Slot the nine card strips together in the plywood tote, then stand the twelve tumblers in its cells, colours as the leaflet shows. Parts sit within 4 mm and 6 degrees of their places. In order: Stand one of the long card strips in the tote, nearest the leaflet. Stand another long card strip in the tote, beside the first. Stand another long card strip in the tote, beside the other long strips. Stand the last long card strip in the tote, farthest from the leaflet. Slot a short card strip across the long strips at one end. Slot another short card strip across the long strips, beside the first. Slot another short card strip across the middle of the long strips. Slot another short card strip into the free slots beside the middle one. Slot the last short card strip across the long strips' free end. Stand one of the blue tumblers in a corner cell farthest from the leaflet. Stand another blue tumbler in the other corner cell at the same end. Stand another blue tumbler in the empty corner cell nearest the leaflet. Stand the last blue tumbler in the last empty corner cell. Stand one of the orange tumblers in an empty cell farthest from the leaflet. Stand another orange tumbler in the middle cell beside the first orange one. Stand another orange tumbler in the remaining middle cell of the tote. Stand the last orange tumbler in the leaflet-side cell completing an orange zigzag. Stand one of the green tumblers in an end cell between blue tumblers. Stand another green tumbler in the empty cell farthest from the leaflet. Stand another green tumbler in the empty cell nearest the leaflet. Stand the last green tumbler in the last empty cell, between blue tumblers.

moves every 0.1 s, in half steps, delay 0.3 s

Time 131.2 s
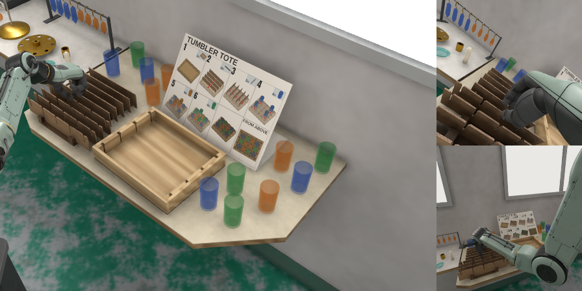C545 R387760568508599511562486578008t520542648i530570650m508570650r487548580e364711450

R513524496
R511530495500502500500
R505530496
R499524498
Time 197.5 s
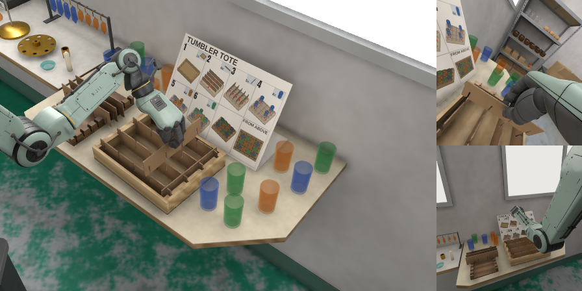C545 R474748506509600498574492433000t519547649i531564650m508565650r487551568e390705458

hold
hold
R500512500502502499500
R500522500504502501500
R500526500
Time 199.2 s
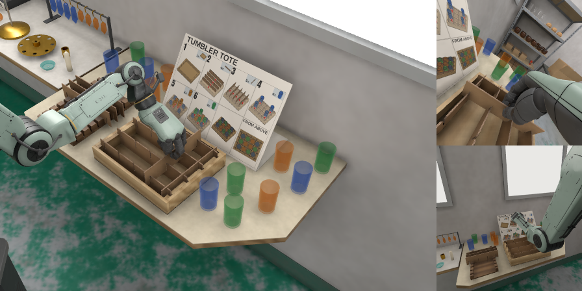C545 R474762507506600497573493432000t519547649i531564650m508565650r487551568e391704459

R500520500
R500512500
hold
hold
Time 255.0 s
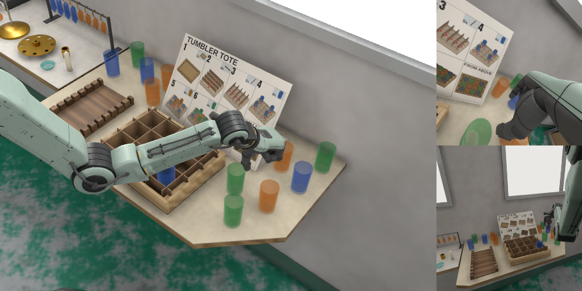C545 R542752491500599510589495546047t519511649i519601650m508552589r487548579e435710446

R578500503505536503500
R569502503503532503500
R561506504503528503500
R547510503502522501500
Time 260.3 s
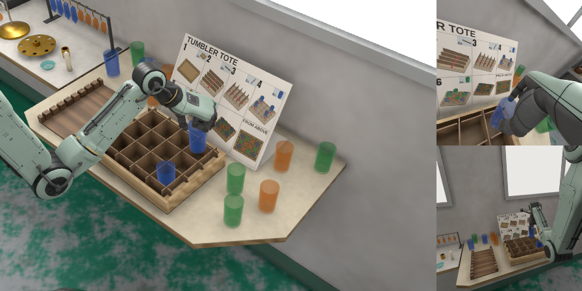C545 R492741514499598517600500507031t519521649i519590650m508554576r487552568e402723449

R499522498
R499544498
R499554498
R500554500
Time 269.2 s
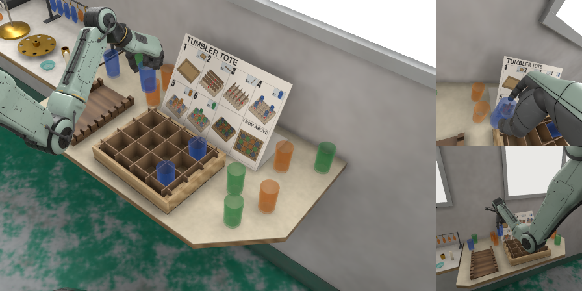C545 R451732566496598518597500523031t520522648i520591650m508554576r486552567e397717473

R508534442498514499500
R506536469498508499500
R504526491
R502512499498502501500
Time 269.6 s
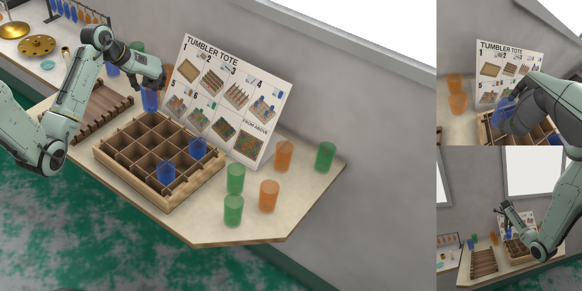C545 R453738548499598518600500508031t520522648i520591650m508554576r486552567e394722461

R500502500
hold
hold
hold
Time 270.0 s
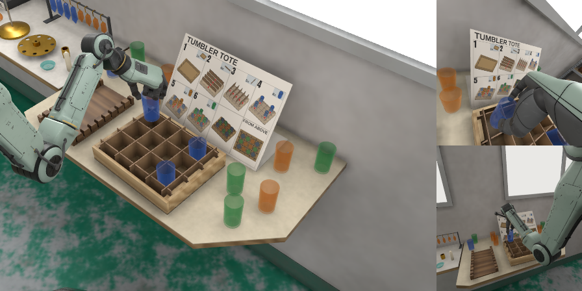C545 R454741547499598517600500506031t520522648i520591650m508554576r486552567e394722460

R500502500
R500522500
R499542498
R499552498
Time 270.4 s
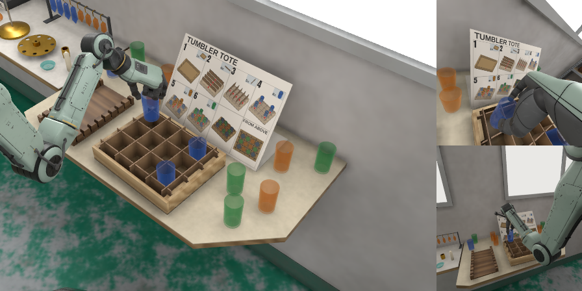C545 R454741547499598517600500506031t520522648i520591650m508554576r486552567e394722460

R499554498
R499550498
R499542498
R499530498
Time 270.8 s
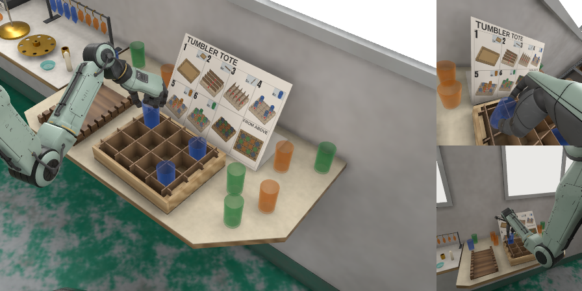C545 R454751547499599517600500506031t520522648i520591650m508554576r486552567e392723457

R499518498
R500508500
Rt500513498
hold
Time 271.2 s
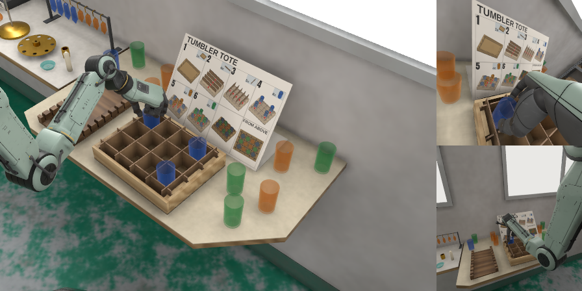C545 R454760547499599517600500506031t520522648i520591650m508554576r486552567e391724454

hold
R500502500t500506499i501493499
R500504500t501500500i500499500
R500502500i500501500
Rt500499500
R500500500i500501500
R501494502t500499500i500501500
R498472509500496500500t500495500i500505500m500500501r500500501
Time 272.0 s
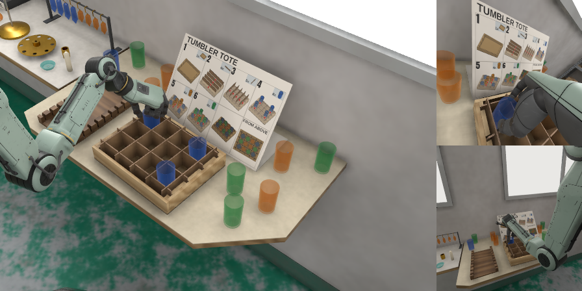C545 R454760547499598517600500506034t520520648i519593650m508554576r486552567e391724454

R494452524500492500500t500492500i500508500m500499506r500498505
R485460558500486500500m500500507r500499506
R478480585500478500500m500500507r500499506
R474492599500474500500m500500507r501499506
R470498600500474500500m500499506r501498505
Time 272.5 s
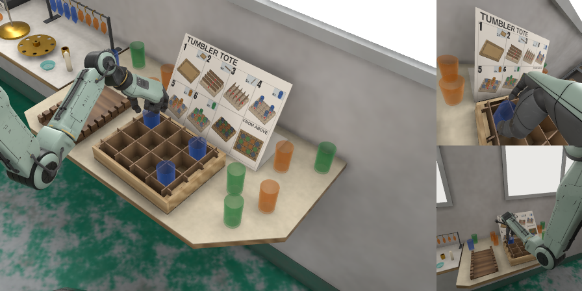C545 R453754549498598517600500509041t520515648i519598650m508553578r486551569e392723456

R466500599500472500500r500498504
R463498596502472501500r500499502
R458498593502472501500
R454500594502472499500
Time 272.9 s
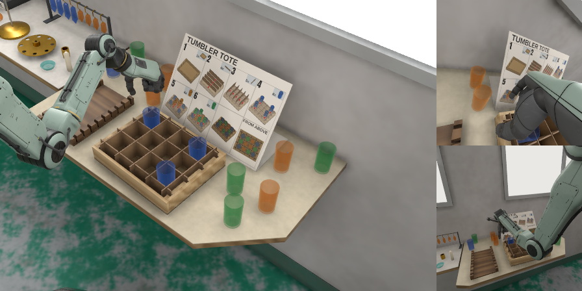C545 R447752570495599516596500527046t520511648i519601650m508553588r487549577e395719470

R449500593502472499500
R446498590502474499500
R443498585502474501500
R440500583502472501500
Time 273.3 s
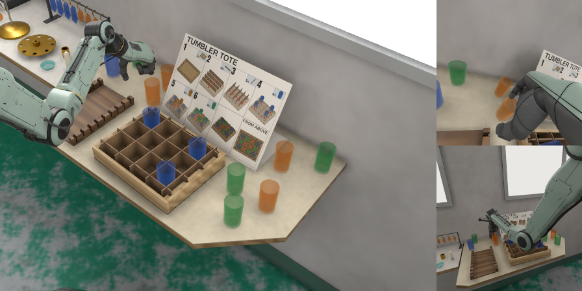C545 R438752591492599514588501547046t520511648i519601650m508552589r487548579e396712483

R435500581504472501500
R433500579502474499500
R435502572502476499500
R441502562502478501500
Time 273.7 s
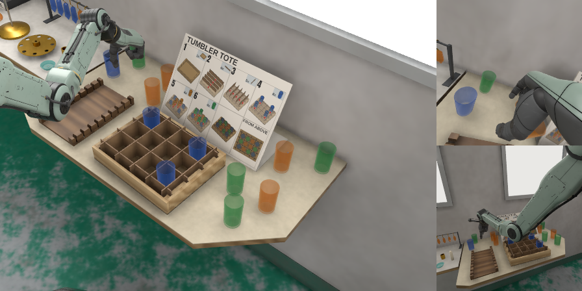C545 R425752611489599512576501565046t520511648i519601650m508552589r487548579e395703497

R458512543502484501500
R477516523502492501500
R492514508502496501500
R499504502
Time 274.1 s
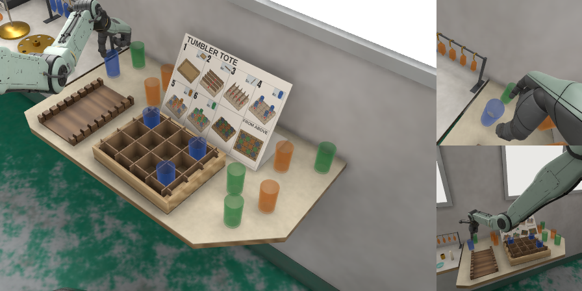C545 R410752628486599510561501579046t520511648i519601650m508552589r487548579e392688511

hold
hold
hold
R500520500t500505500i500496500
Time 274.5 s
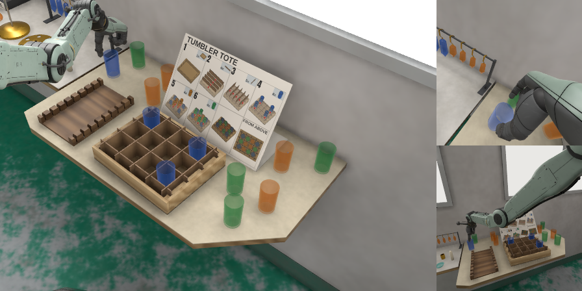C545 R408755630486598510559500581046t520511648i519601650m508552589r487548579e392687512

R500536500t500506500i500495500
R500536500t500506500i500495500
R500528500t500504500i500495500
Rt500504500i500495500
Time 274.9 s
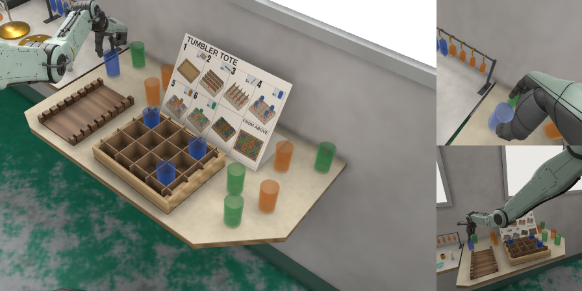C545 R408758630486598510559500581042t520514648i519599650m508552589r487548579e392686513

R499504498t500504500i500495500
Ri500495500
Rt500503500i500499500
Rt500502500i500497500
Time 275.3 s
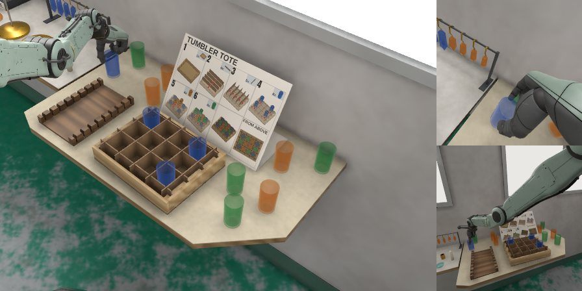C545 R408763630486598510559500581034t520520648i519592650m508552589r487548579e392684515

Rt500507499i501492499m500500497r500500498
Rt501511499i502487498m500500496r500500496
Rm500500496
Rt501513498i502487498m500500496r500500496
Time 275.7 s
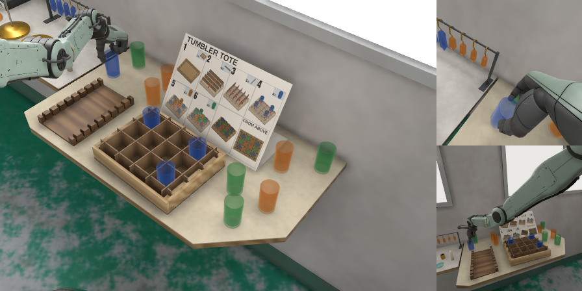C545 R408763630486598510559500581032t520521648i519591650m508552589r487548579e392684514

Ri501487498m500500496r500500497
Rm500500496r500500497
R500494500m500500496r500501497
R500466500
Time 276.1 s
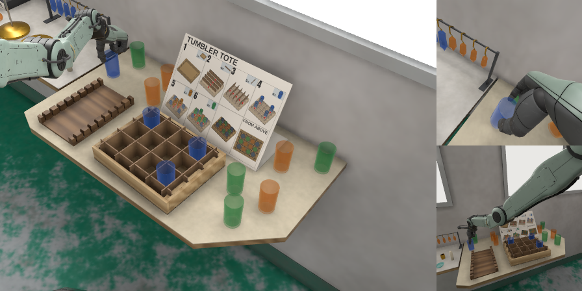C545 R408763630486598510559500581030t520522648i520590650m508552583r487548574e392685514

R502434499m500500497r500501497
R502418491
R503418482500498500500m500501498r500501498
R508432469500494500500
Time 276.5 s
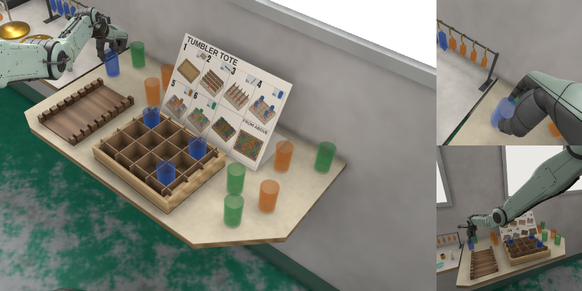C545 R408758630486598510559500581030t520522648i519590650m508552579r487549571e392688512

R513454451498490501500m500501499r500502499
R514470438498486501500
R516478425498484501500
R520488409498484501500
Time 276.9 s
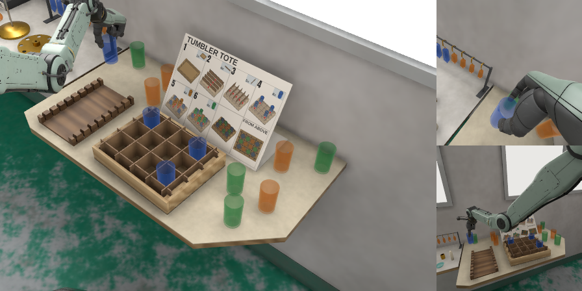C545 R409742624486598511557499582030t520522648i519590650m508553576r487551568e393696505

R522496402498482501500
R523498398498480501500
R525500395498480501500
R525502395498480501500
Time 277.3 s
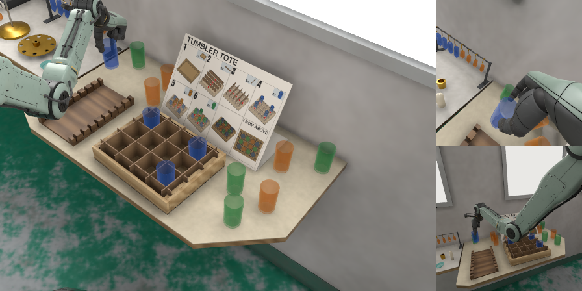C545 R413738606485598509547499588031t520522648i519590650m508554576r487552568e395708490

R525500395498478501500
R525500395498478501500
R525500395496480501500
R525500395497480503500
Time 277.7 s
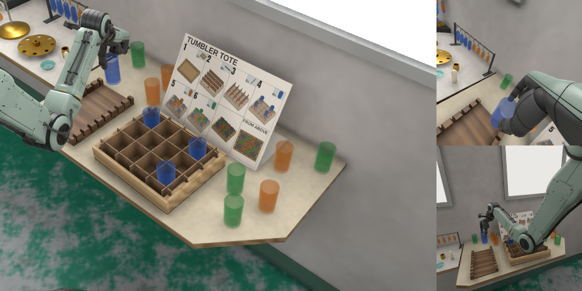C545 R418738586485599507535499594031t520522648i519590650m508554576r487552568e396716476

R525500395499480502500
R523500396498480501500
R523500396496480501500
R523500396496480501500
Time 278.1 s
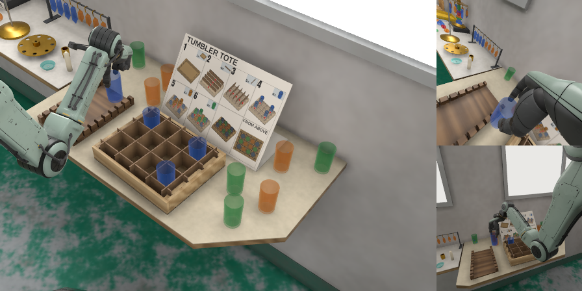C545 R423738560483598504518499598031t520522648i519590650m508554576r487552568e396722457

R524502400498480501500
R523506406498482501500
R518510424498484501500
R511514451496490501500
